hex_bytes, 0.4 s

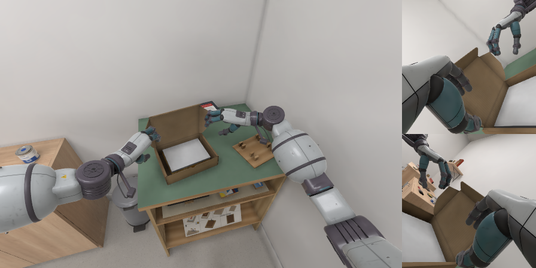R 60 510 614, -62 72 32, -75 -66 3, 63, tips 22 11 153, 30 94 155, 6 95 154. L -199 506 488, 11 72 68, -44 65 -62, 58, tips 22 -15 153, 29 -93 154, 5 -94 155. Base. Head -3 42. Camera 1547, 0 67 74, 100 0 0

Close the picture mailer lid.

59F7266D890EA98A1A99E8018958018007EA7F98067E38015A68D26E1700A945F3979800793801800814800800812800800800800800800
